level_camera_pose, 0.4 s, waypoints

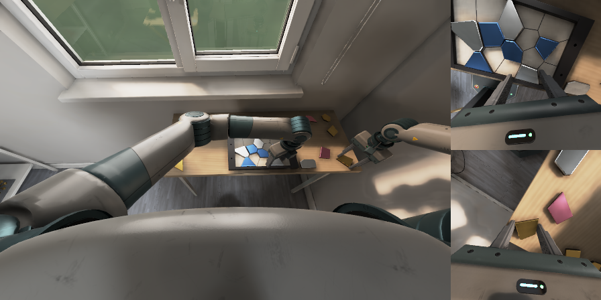R 596 682 300, 1 100 0, -44 0 90, 60. L 240 666 291, 0 100 0, 91 0 42, 74. Base. Camera 701, 0 88 47, 100 0 0
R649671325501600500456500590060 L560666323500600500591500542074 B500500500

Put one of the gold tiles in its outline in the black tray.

R647659326500600500461500592050 L557662323500600500590500544063
